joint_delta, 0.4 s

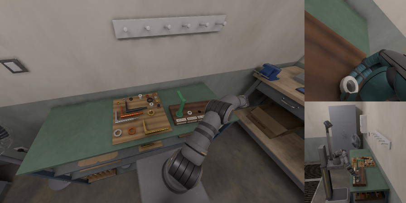R joints 53 58 -25 62 63 45 -75, 374 -521 57, 0 -2 -100, 90 -44 1, 25, tips 12 20 104, 17 58 105, 4 57 105. Torso joints 577. Base. Camera 16 137 689, 65 -18 -73, -26 -97 0

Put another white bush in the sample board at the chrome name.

R499503499500504499497485t501504499i500497500m500498500 B500500500
